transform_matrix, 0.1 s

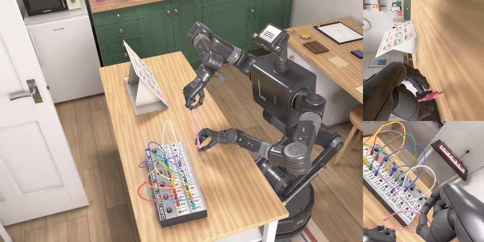R 510 -29 279, 0 0 -100, 100 -2 0, 0, tips 18 40 107, 19 52 108, 6 45 62, -10 43 56, -22 42 51. L 495 -25 46, 67 -28 -68, 28 95 -12, 24, tips 15 -27 124, 24 -66 125, 6 -67 125, -10 -40 66, -22 -39 59. Base. Camera 1111 1047 1213, -34 -70 -63, -87 49 -6
right matrix: 0.016 1.000 -0.003 0.510 1.000 -0.016 -0.002 -0.029 -0.002 -0.003 -1.000 0.279; gripper: 0.000; thumb: 0.018 0.040 0.107; index: 0.019 0.052 0.108; middle: 0.006 0.045 0.062; ring: -0.010 0.043 0.056; little: -0.022 0.042 0.051
left matrix: -0.686 0.277 0.673 0.495 0.105 0.953 -0.285 -0.025 -0.720 -0.125 -0.683 0.046; gripper: 0.024; thumb: 0.015 -0.027 0.124; index: 0.024 -0.066 0.125; middle: 0.006 -0.067 0.125; ring: -0.010 -0.040 0.066; little: -0.022 -0.039 0.059
base: 0.000 0.000 0.000

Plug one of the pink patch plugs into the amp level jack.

right matrix: 0.016 1.000 -0.003 0.510 1.000 -0.016 -0.002 -0.030 -0.002 -0.003 -1.000 0.279; thumb: 0.021 0.061 0.091; index: 0.024 0.032 0.092; little: -0.021 0.041 0.051
left matrix: -0.686 0.276 0.673 0.501 0.105 0.953 -0.284 -0.028 -0.720 -0.124 -0.683 0.040; index: 0.024 -0.067 0.125; middle: 0.007 -0.067 0.125; little: -0.021 -0.039 0.060
